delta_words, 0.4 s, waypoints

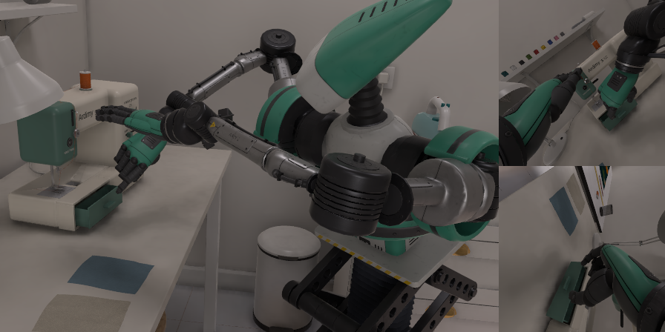R -257 448 1124, -53 84 14, -24 1 -97, 39, tips 15 9 124, 15 84 126, 6 44 74, -10 41 66, -21 39 60. L -219 336 1025, -47 82 33, 68 57 -47, 28, tips 55 -104 75, 26 -141 101, 4 -154 102, -18 -144 97, -40 -123 85. Camera 554, 2 33 94, 100 -5 0

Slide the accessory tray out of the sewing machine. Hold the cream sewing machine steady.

done
